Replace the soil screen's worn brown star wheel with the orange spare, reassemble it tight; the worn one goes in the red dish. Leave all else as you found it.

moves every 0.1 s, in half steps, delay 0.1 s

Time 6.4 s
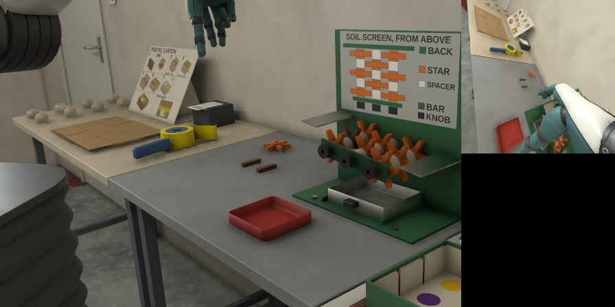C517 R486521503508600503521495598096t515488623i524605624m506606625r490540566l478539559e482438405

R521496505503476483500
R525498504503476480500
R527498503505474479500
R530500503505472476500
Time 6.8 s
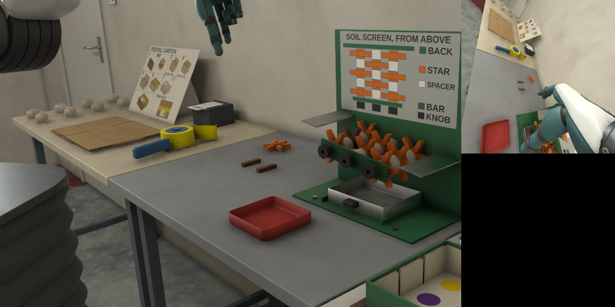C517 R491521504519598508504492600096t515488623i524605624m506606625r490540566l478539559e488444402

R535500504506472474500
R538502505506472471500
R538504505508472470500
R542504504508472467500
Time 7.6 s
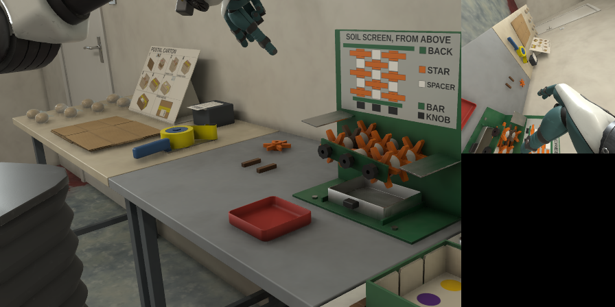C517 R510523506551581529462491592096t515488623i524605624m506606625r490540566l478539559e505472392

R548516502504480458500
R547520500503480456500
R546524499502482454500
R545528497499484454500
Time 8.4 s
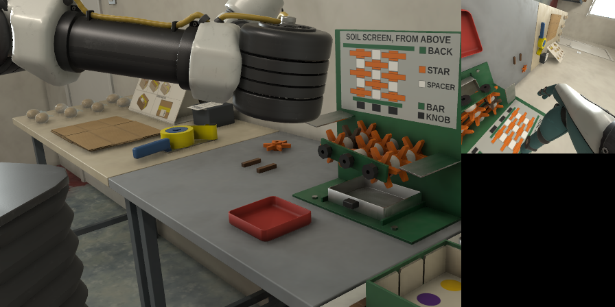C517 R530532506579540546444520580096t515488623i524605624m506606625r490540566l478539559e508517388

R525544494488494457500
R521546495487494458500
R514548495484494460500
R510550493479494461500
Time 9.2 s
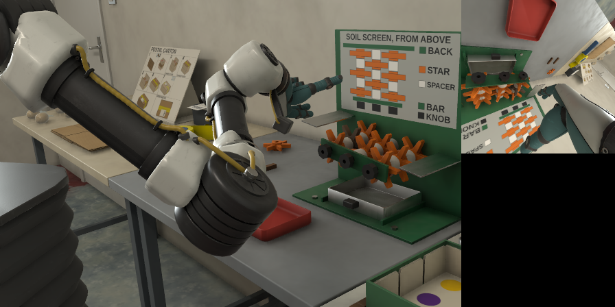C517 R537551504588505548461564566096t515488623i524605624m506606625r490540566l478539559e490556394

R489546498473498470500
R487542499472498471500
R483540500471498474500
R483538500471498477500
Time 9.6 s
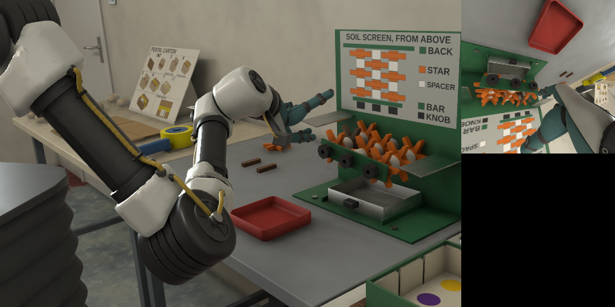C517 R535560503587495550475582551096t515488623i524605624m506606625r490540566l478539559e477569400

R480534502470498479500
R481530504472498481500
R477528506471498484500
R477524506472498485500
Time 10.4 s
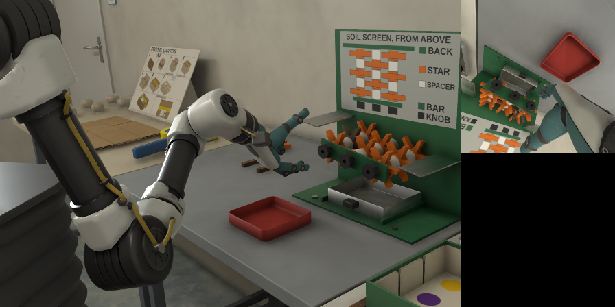C517 R527573505583495555495599516096t515488623i524605624m506606625r490540566l478539559e454581414

R479510505483498493500
R482508506486498495500
R485506506488498497500
R486504505490498497500
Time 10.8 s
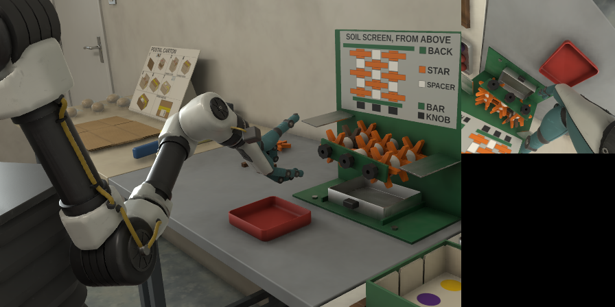C517 R523575506582499557499600504096t515488623i524605624m506606625r490540566l478539559e448582419

R490500503493498497500
hold
R497498500
hold
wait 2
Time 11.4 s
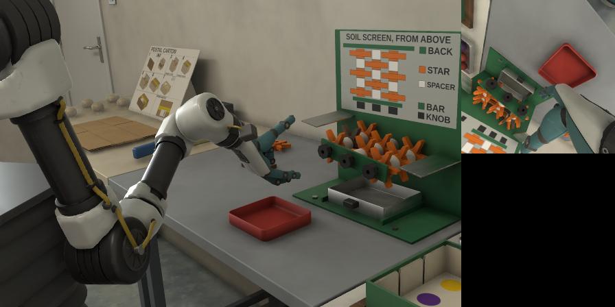C517 R522576507581500558500600500096t515488623i524605624m506606625r490540566l478539559e446583421

hold
hold
R496494501
hold
R496494501
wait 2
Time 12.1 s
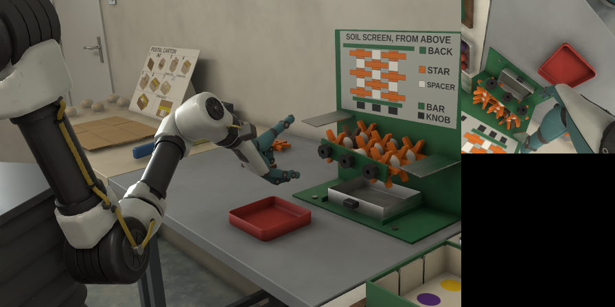C517 R521576507581500558500600500096t515488623i524605624m506606625r490540566l478539559e445583421

R499498498505500504500
R500502500510500507500
R506504501515500511500
R508504504518500512500
R512504506519500513500
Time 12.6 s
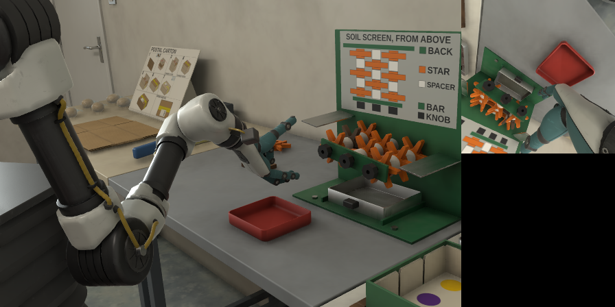C517 R522577507581500558495600506096t515488623i524605624m506606625r490540566l478539559e447582419

R513506508519500513500t500505501i500493501m500494500
R516506508521502515500t500512501i500485501m500488500
R517506510521502515500t500512501i500486501m500488500
R519506509521500515500t500513500i500489500m500488500
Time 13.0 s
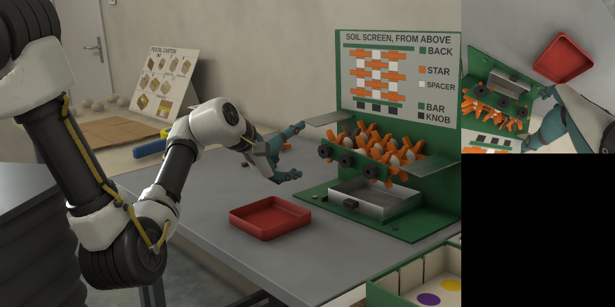C517 R525578509582500558486597520090t515494624i524597626m506600625r490540566l478539559e453581415

R520508510521500515500t500512500i500489500m500488500
R520508510521500515500t500512500i500490500m500488500
R520506510522500514500t500512500i500489500m500488500
R520506510522500514500t500509500i500495500m500495500
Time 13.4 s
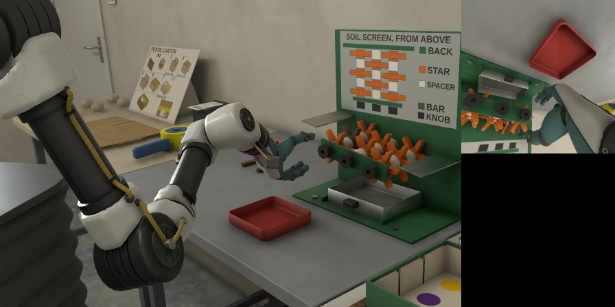C517 R529580511582500557476591534058t515510624i524581626m506584625r490540566l478539559e459579412

R519506513519500513500t500503500i500496500m500495500
R519504513515500511500t500502500m500496500
R519500513511500509500t500503499i500496499m500497499
R518500512506500505500t501515497i499492498m500493498r500501498l501501498
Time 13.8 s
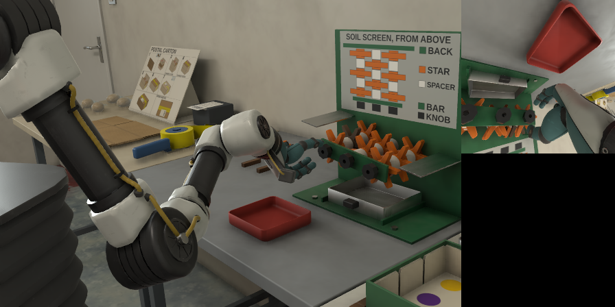C517 R534582513582500557468583545043t515517624i524575626m506576625r490540566l478539559e464577410

R515498511t500501500i500501500m501500500r500501500l501500500
R511496509m500501501r500500501
R509496509t499500501i501498501m500497501
R507496507t500503500
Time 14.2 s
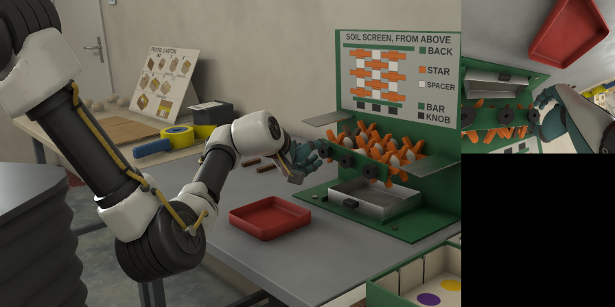C517 R538583516582501557466581548036t515522624i523573625m507573625r490540566l479539559e466576412

R506496505t500504500i500494500m500495500
R504496502503500500500t500504500i500494500m500495500
R500498500504500502500i500494500m500495500
Rt500498500i500499500m500495500
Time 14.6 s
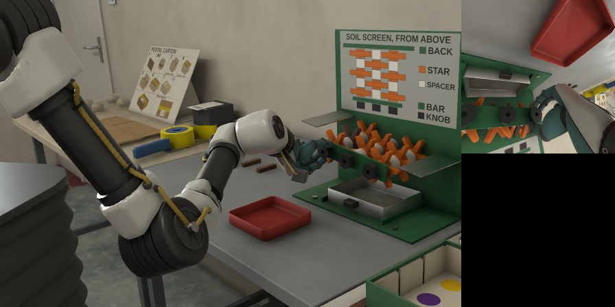C517 R539582517582500557466581548027t515525624i524567626m506567625r490540566l479539559e467576413

Rt501510498i499494498m500496498r500500499
Rt504532488i497484494m499487493r500500497l500501498
Rt507549474i496475489m499478488l500500497
R497496500t508551470i496472488m499476487r500500497l501500497
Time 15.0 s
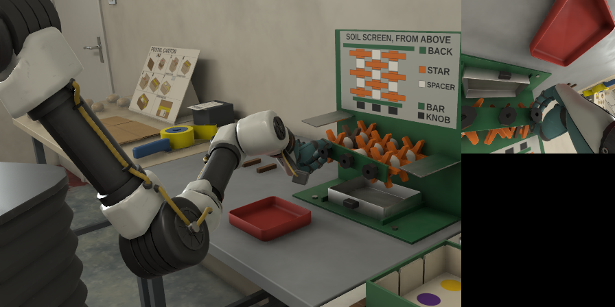C517 R539583517582500557466580549022t514527624i524565625m506564624r490540564l479539558e467575413

R497496500489500491500t509551470i496471487m498475487r500500497l501500498
R497498500466500477500t509550470r500500497l501501498
R497498500448500466500r500500497l500500498
R497498500441500459500r500500497l500500498
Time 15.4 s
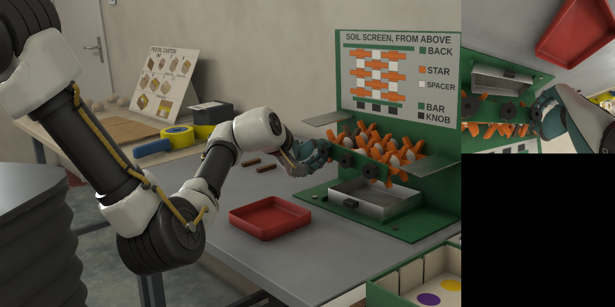C517 R539582517582500557474589537021t515528624i523565625m506564624r490540561l479540555e466576416

R497498500441500459500
R497498500441500459500r500501498l500501498
R497498500441500459500
R497496500441500459500
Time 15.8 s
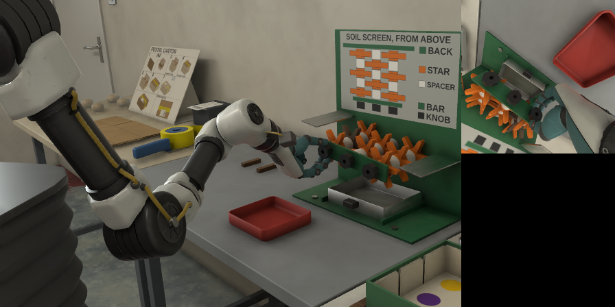C517 R539583517582500557502600498021t515528624i523565625m506563624r491540558l479540552e458577428

R499496498441500459500r499501499l500501499
R499496498441500459500
R497496500452502468500
R497496500475500483500r500501499
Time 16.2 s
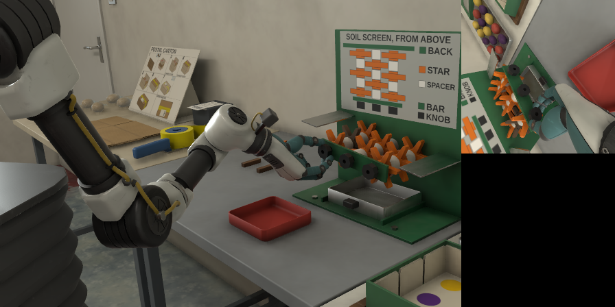C517 R539583517582500557528587459021t515528624i523565625m506563624r490541557l478541551e452577436

hold
hold
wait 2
R499496498503500500500t502529489i498484495m499487495
R499496498504500502500t500499500i500499500m500499500
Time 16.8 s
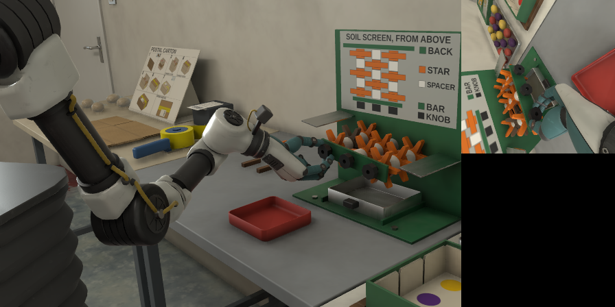C517 R539583517582500557532583454021t516528624i523565625m506563624r490542556l478541551e451577438

R499496498505500504500t500498500i500502500m500502500
R497494500510500507500t500497500i500504500m501504500
R497492500530500521500t500491500i500510500m500510500r500499502l500499501
R496492498551500533500t500489500i500513500m500514500l501497503
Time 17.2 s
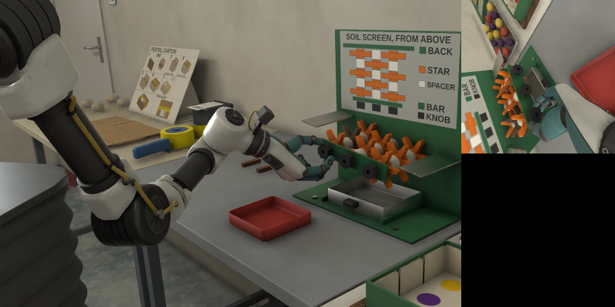C517 R539583517582500557529585457027t515525624i523568626m506566625r490542556l478541551e452577437

R498490497562502542500t500493500i500507500m500509500r500499506l500498505
R493490500559500541500t500498500i500501499m500503500r500499504l500499503
R482486520540500528500t500501500m500499500l500500502
R471484535r500500502l501500502
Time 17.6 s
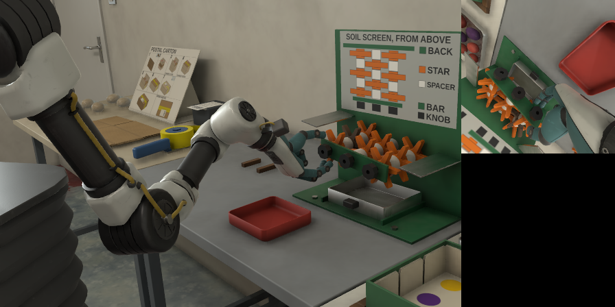C517 R539581517582500557505600493047t515516624i523578625m506578625r490540562l478539556e456577431

R471468538r500500502
R479460525r500500502
R493466507r500500502l500500502
R505486489r500500502
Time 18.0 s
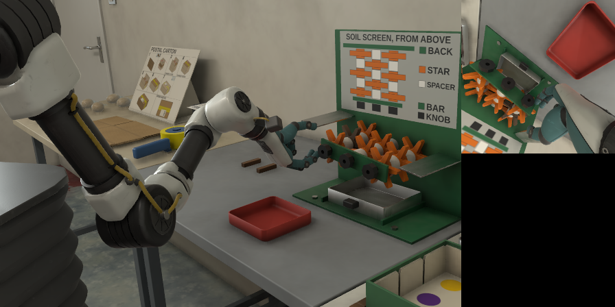C517 R534577523582500557500600500046t515517624i523577625m506577625r490540564l479539557e454576437

R510506483
R509518481l500500501
R516518474i502501501
R524512461
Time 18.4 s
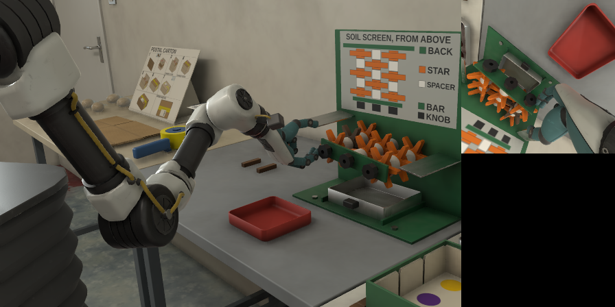C517 R535577522582500557499600500045t515517624i522576625m506577625r490540566l479539559e455577435

R529498452
R528488453i502496500
R520476466i501496500
R510466480i500499499m501495499
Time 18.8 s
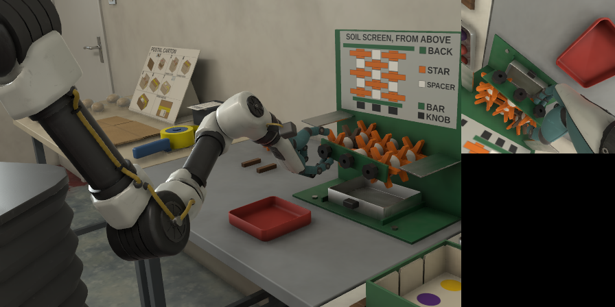C517 R541579514582501557499600500048t515517624i524578626m506581626r490540566l478539560e460577426

R501460494m501493499
R493460507i499501500m500492499
R480464524m499491499
R468472541m498492499
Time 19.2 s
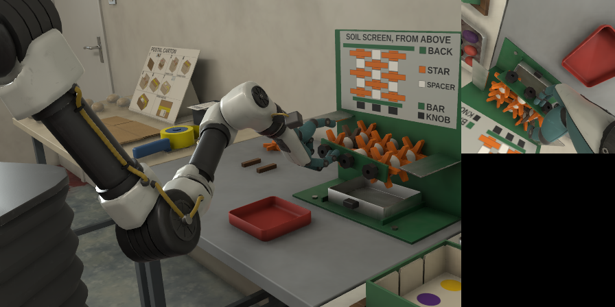C517 R542573511582501557500600499047t515517624i524577625m508580626r490540566l478539560e464576425

R463492551
R466512552m498501500
R477528536i500501500m499503500
R488538518m500504500
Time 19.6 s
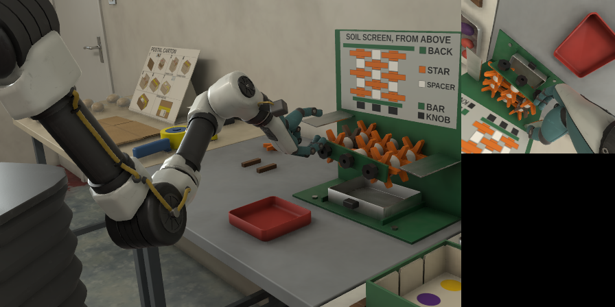C517 R536570519582500557500600499041t515517624i524573625m506572624r490540566l478539560e457576435

R500538500i500506501m500503501
R506534488i501508501m500502501
R517526473i502509501
R524516461i502508500
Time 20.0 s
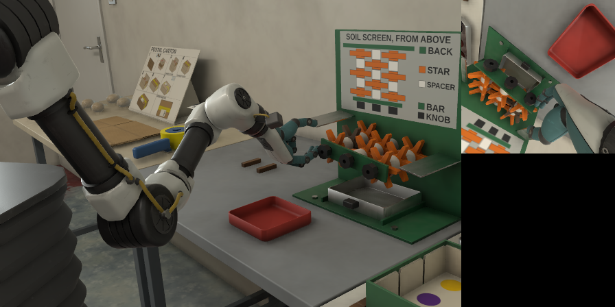C517 R535577522582500557500600500043t515517624i522573625m506576625r490540566l478539560e455577435

R529500452i503503500
R525488452i502498500
R517478466i500496500m501497499
R510468480i499496500m501494499
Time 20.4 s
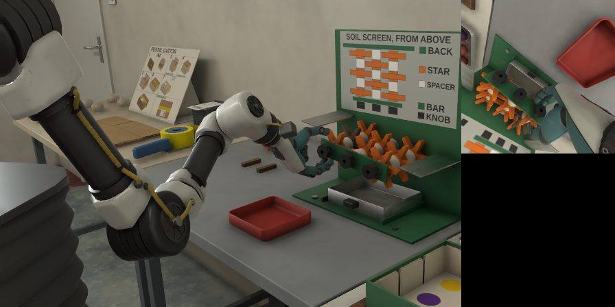C517 R541579514582501557499600500050t515517624i525581626m505582626r490540566l478539560e460577426

R501462494m501492499
R492460506m500491498
R480464524i500499500m499491498
R470474541m498493498
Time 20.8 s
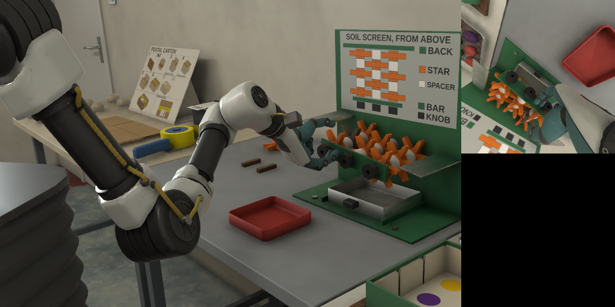C517 R542573511582500557500600499047t515517624i524577626m508579626r490540566l478539560e464576425

R461492553m498496499
R465514555m498502501
R477528536m499504502
R488538518i500505500m499504501
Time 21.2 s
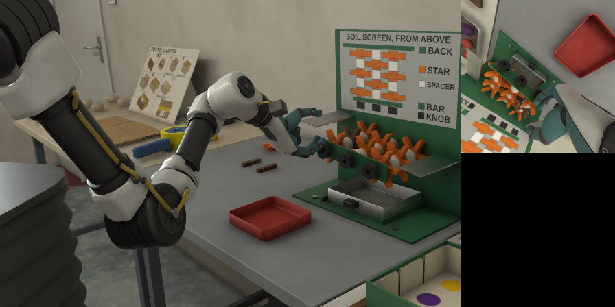C517 R536570519582500557500600499041t515517624i524573625m507572624r490540566l478539560e457576435

R500536500
R506534488i501509501m500502500
R517528473i501510501
R522518462i502509500
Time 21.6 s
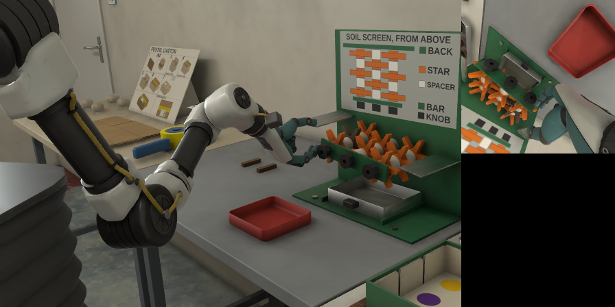C517 R535576521582500557500600500043t515517624i522573625m506576625r490540566l478539560e455577435

R518504467i503503500
hold
Ri500496500
Ri499495500m501498500
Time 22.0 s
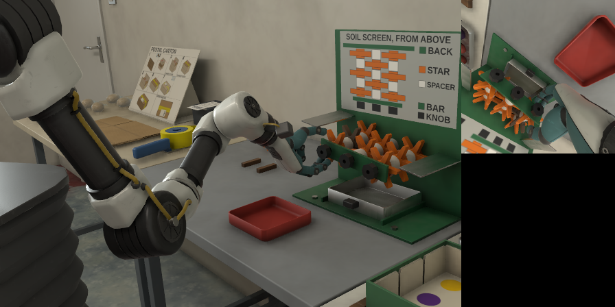C517 R539579516582500557500600500049t515517624i525582625m506579625r490540566l478539560e458577429

Rm501497500
R503494490i499497500
R514490475i499497500m500497499
R520482466i499497500m500496499
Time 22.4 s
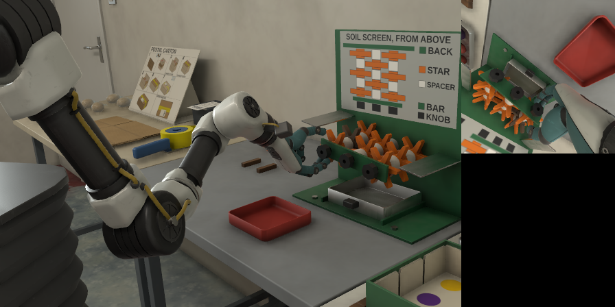C517 R539579516582501557500600499047t515517624i524579625m506579626r490540566l478539560e458577429

R516472471
R507462485i501500500m501492499
R499458498i501501500m500491499
R487460517i500501500m499491498
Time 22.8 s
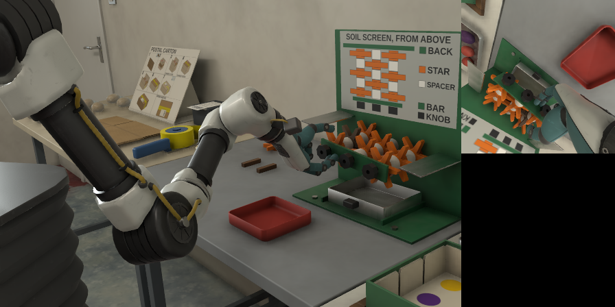C517 R542576511582501557500600499047t515517624i523576625m507581626r490540566l478539560e463576424

R475468533m498492498
R466482549
R462502557m497499500
R472522547m498503501
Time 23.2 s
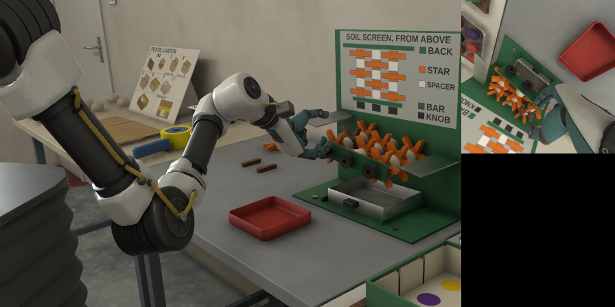C517 R539569515582500557500600499042t515517624i523577625m507569623r490540566l478539560e460576431

R481534528m500505501
R494538509i500506500m501505501
R504538495m501504501
R512532482i502508501
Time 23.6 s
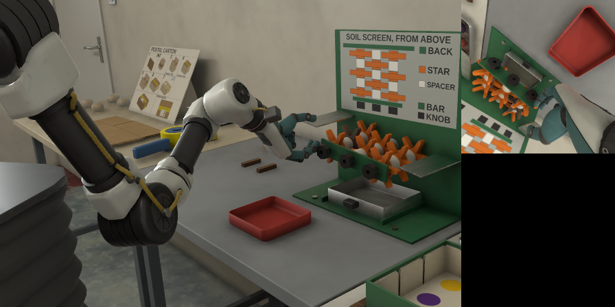C517 R534574522582500557500600500041t515517624i522571625m506575625r490540566l478539560e455576436

R520522466i502508501
R526508454i503506501
R528494450i503500500
R522484459i501497500
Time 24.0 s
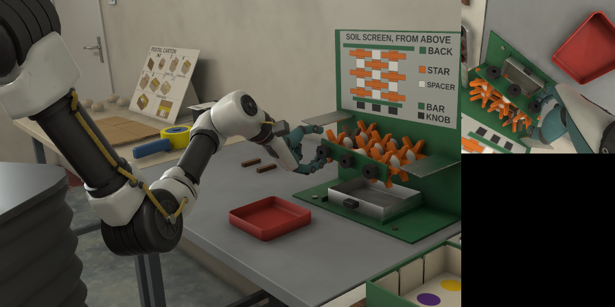C517 R538579517582501557499600500049t515517624i524583626m506578625r490540566l478539560e458577429

R515472472i499496499
R505464486i499496500m500493499
R497460500m500492499
R486462515m499491498
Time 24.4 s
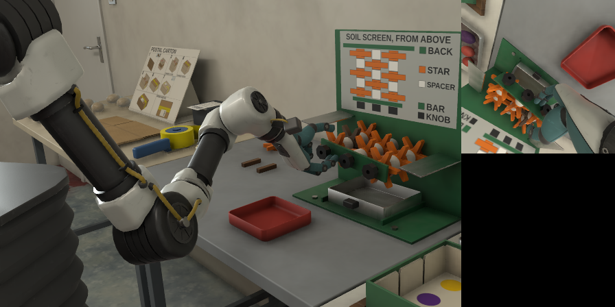C517 R542576511582501557500600499049t515517624i524578625m507582626r490540566l478539560e463576424

R475466533m498491498
R465482547m498494499
R462504557
R470522547m499501501
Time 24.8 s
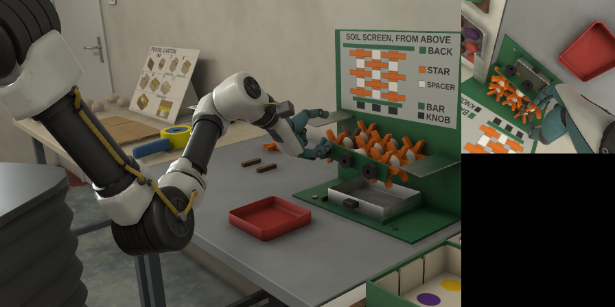C517 R538569515582500557500600499043t515517624i524577626m507572624r490540566l478539560e460576431

R482534526m500503501
R495536506i500505500m500504501
R503536493i500506500m500504500
R510528480m500502500
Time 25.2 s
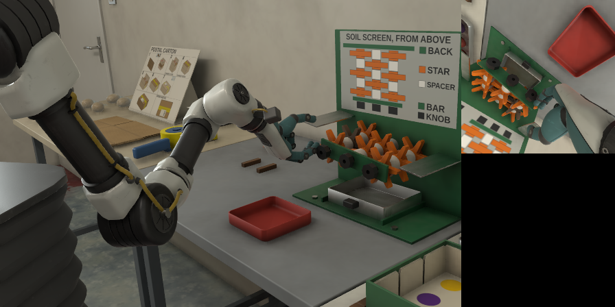C517 R534574522582500557500600500043t515517624i523574625m506575625r490540566l478539560e455576436

R519518464i501503500
R518514467i501500500
R509520479i501497500
R501522494513500508500i501496500
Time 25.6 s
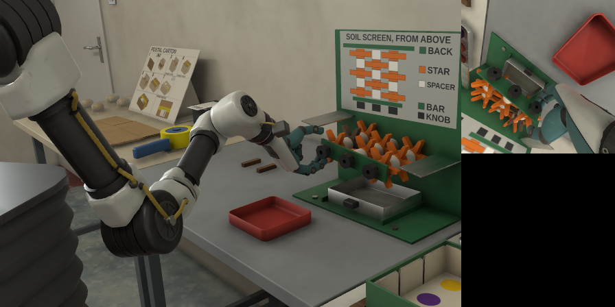C517 R538579517582500557500600500048t515517624i524581625m506577625r490540566l478539560e457577429

R497512500535500524500i500497500
R497500500552500534500t500504500i500495500m500495500
R498496497554500537500i499495500
R496496498544500530500t500504500i500495500m500495500
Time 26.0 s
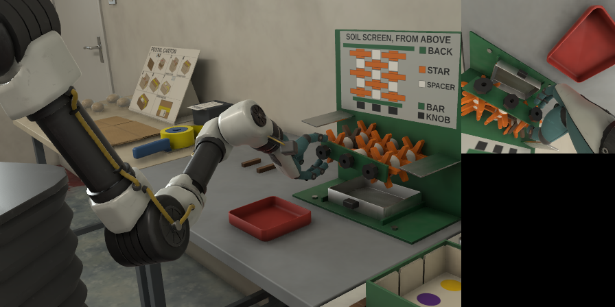C517 R538582516582500557487597519044t515518624i524576625m506576625r490540566l478539560e461578423

R497496500527498517500t500503500i500495500m500495500
R497496500499498498500t500503500i500495500m500495500
R497496500466500477500t500503500i500495500m500495500
R497496502446500463500t500503500i500495500m500495500
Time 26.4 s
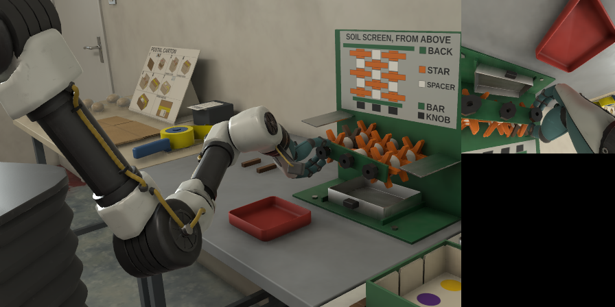C517 R538583516582500557474589537032t515522624i524570625m506568625r490540566l478539560e464577416

R497498502437500457500t500504500i500495500m500495500
R497496500437500457500t499501500i500495500m500501500
R497496500436500455500t500504499i499498499m500498499
R497496500436500455500t501513497i499495498m500494497r500500498l501501498
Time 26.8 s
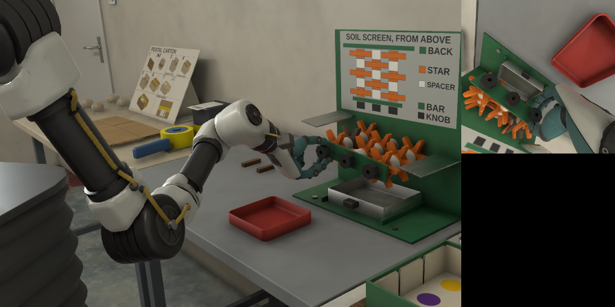C517 R538583516582500557500600499027t515524624i524565626m506565626r490540566l478539560e457578428

R497496500436500455500t502520495i498491497m500490496r500500497
R494496499447502464500t502520494i499490497m500490496r500500497l501500497
R492496496470502479500t502520494i498489497m500489496r500500497l500500497
R492496496490500493500t501520494r500500497
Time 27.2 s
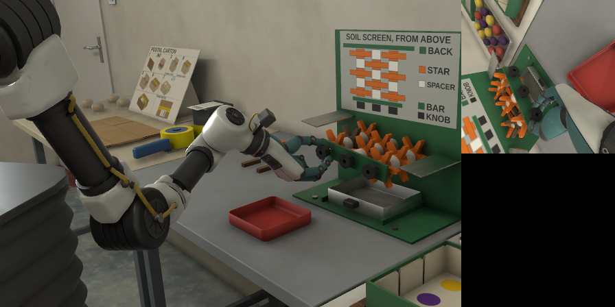C517 R538583516582500557528587459024t516526624i524565625m506565625r490540563l479539557e451577436

Ri498489497m499489496r500500497l500500498
R496496498t500513497i499492498m499492498r500500497l501501498
Rl501501498
Rr500501498l500501498
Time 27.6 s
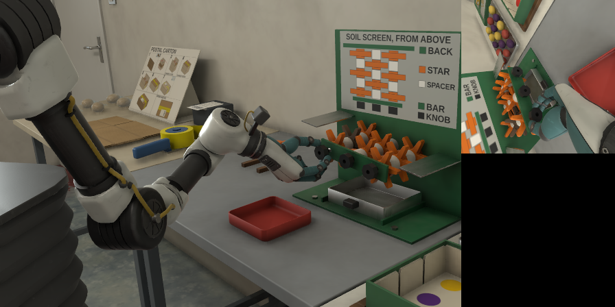C517 R537583516582500557531584455024t516526624i524564625m506565625r490540559l479540554e450578436

R494496499m500492497l500500498
R481496491505504504500
R463500487514508509500r499501499l500501499
R450504492528516522500
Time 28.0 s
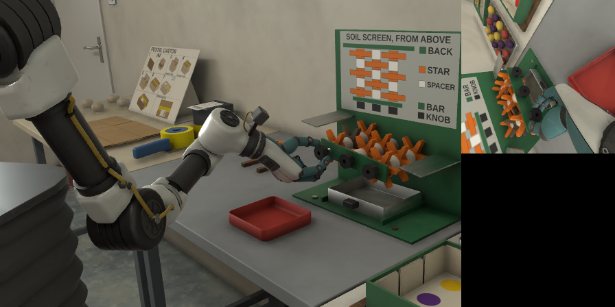C517 R536583515582501557530585456024t515526624i524564625m506564626r491541558l479540552e449578436

R444508498539522534500
R442510505546528540500t501515496i499493498r500501499
R444512508547530545500
R447510509546532546500
